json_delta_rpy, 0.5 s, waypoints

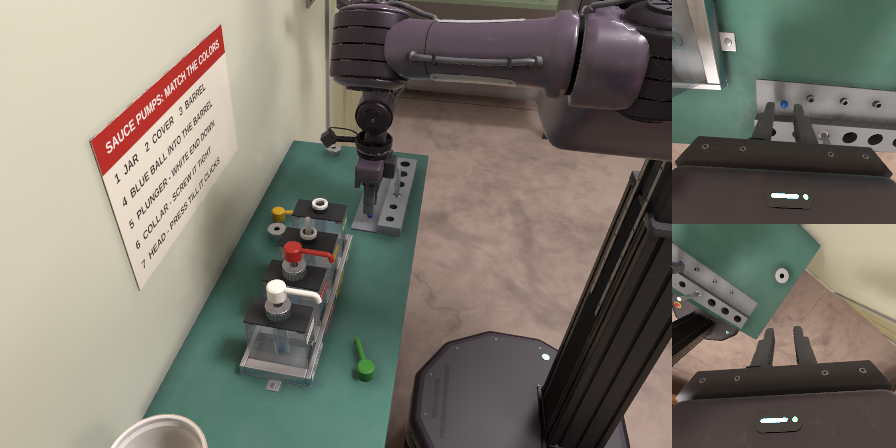R 485 -343 991, 0 1 -100, 65 -76 0, 25. L 398 -68 781, 0 0 -100, -2 -100 0, 24. Base. Camera 277 792 1434, 17 -76 -63, -98 -22 0

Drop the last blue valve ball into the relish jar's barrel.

{"right": {"position": {"x": 0.1, "y": 0.0, "z": 0.0}}, "left": {"position": {"x": 0.1, "y": -0.1, "z": -21.6}, "rotation": {"roll": 0.0, "pitch": 0.1, "yaw": -0.1}}, "base": {"forward": 0.0, "left": 0.1, "turn_left": 0.0}}
